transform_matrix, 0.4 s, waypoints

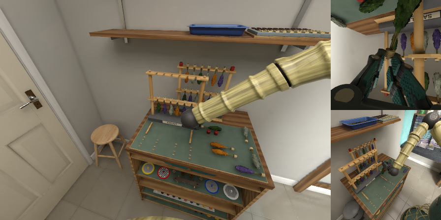R 762 -98 198, 82 -43 -36, 54 80 27, 16. Camera 135 18 648, 78 17 -60, 21 -98 0
matrix: -0.174 0.539 0.824 0.762 0.415 0.799 -0.435 -0.098 -0.893 0.266 -0.363 0.198; gripper: 0.016

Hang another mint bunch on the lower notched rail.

matrix: -0.069 0.246 0.967 0.778 0.105 0.966 -0.238 -0.027 -0.992 0.085 -0.092 0.212; gripper: 0.014
